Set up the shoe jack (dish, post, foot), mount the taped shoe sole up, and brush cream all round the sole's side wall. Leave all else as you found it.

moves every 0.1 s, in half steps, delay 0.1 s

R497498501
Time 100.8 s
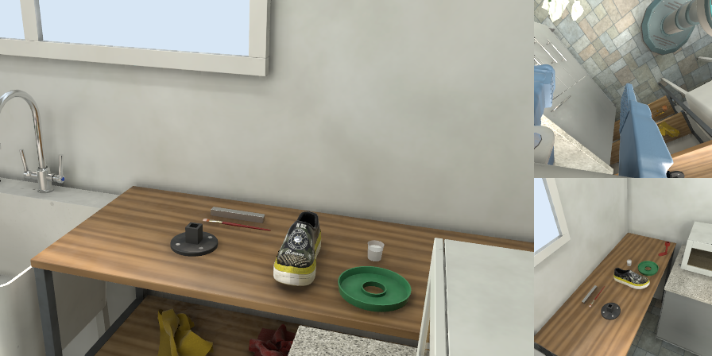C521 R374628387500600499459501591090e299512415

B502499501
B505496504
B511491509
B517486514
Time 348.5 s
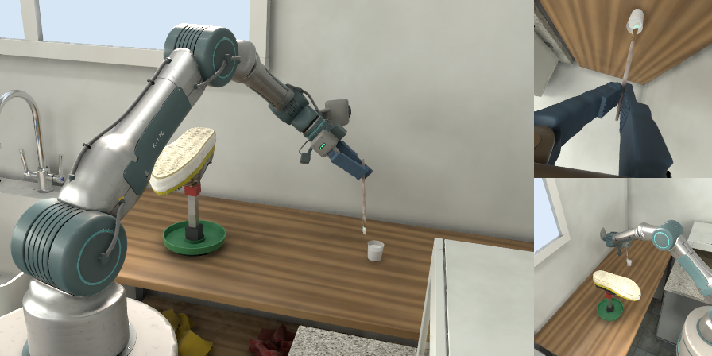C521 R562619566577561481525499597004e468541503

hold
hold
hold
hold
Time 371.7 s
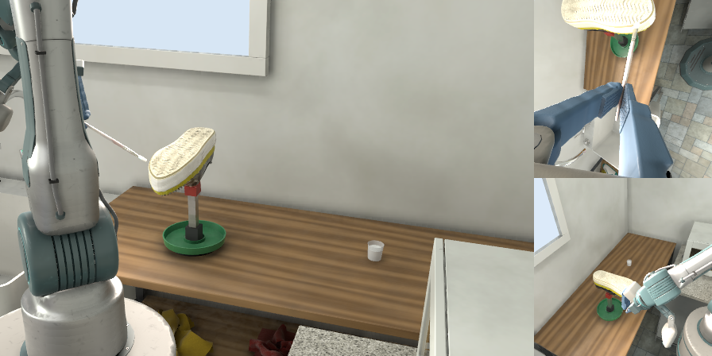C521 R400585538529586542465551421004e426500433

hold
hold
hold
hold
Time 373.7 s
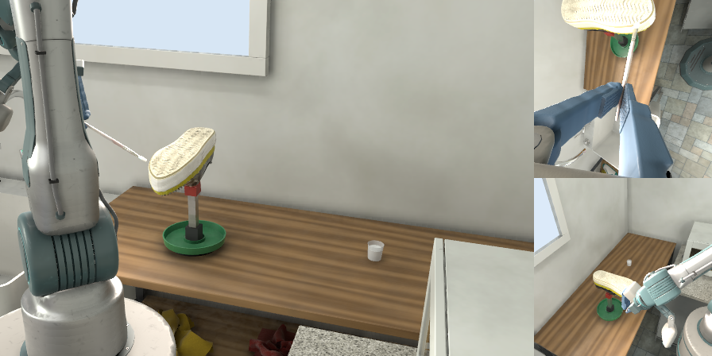C521 R400585538529586542465551421004e426500433

hold
hold
hold
hold
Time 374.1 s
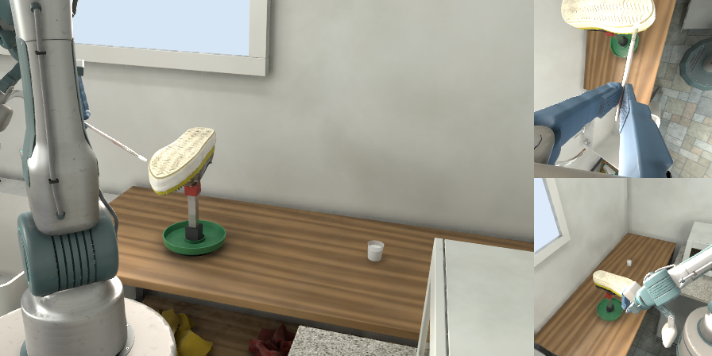C521 R400585538529586542465551421004e426500433

hold
hold
hold
R499504497501502498500
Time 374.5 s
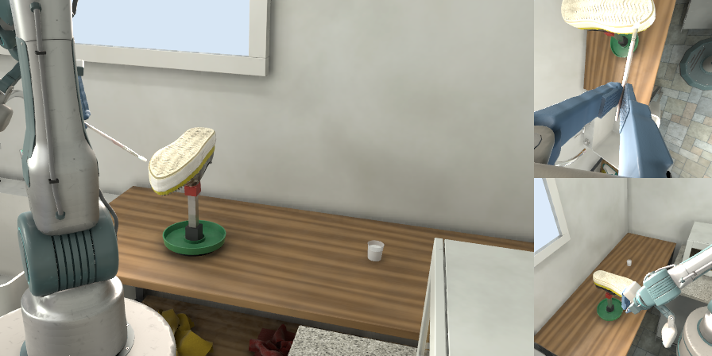C521 R400585538529586542465551421004e426500433

R498514496504502498500
R495528497504504498500
R495536497504506498500
R496536500504506498500
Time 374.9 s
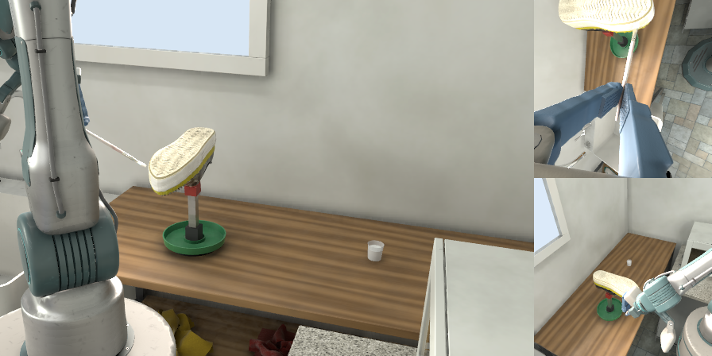C521 R400590538532584543464553423004e425500434

R501526503506506499500
R514506509503508499500
R525486521502512501500
R523478546502520501500
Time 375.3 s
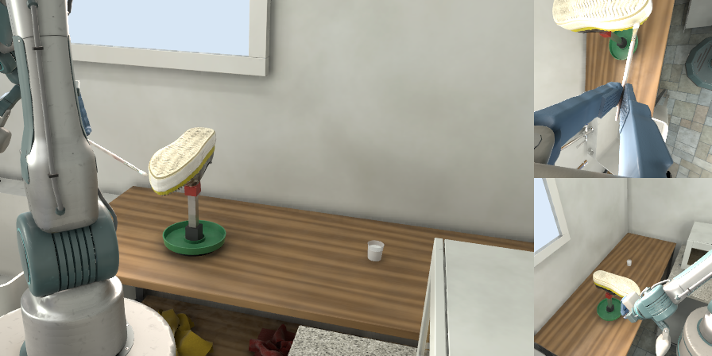C521 R401594540535583543460555427004e423500439

R515478566502526501500
R509482567500526500500
R511484554502520501500
R510482530503510499500
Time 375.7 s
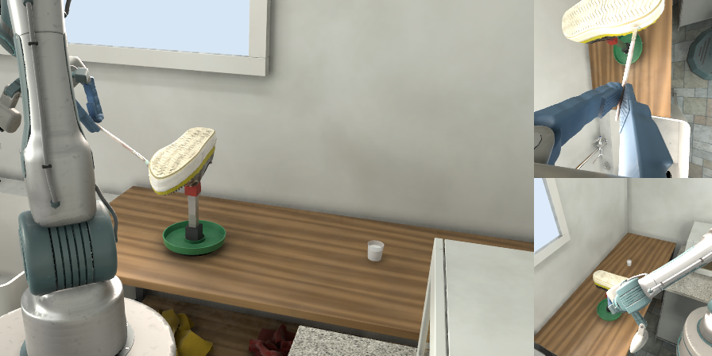C521 R404590554541584536446554435004e418502450

R507478507
R499480490
R495486478500496500500
R492498457501486498500
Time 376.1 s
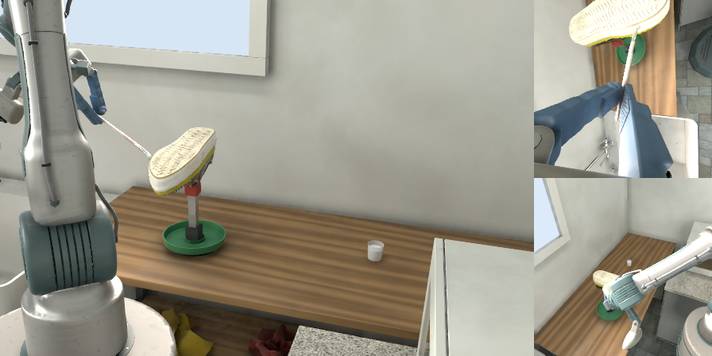C521 R404586555542583536446555437004e417502451

R490510434499478497500
R493514417498472499500
R496518412498466499500
R507520407498458496500
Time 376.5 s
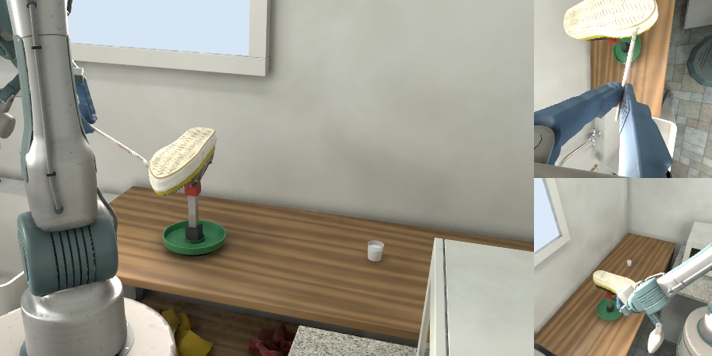C521 R402589541536582544459556428004e422500440

R516520404498450496500
R526516403497446498500
R533514410495446497500
R531514432498456496500
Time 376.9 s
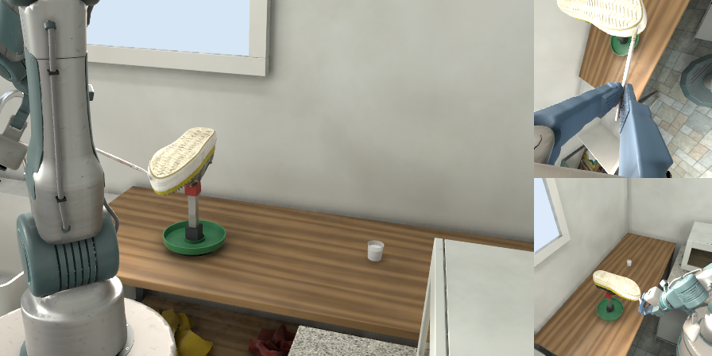C521 R407594521520582554491556418004e437502416

R525514457499470497500
R513516480499484497500
R501516498498498499500
R486510526497518501500
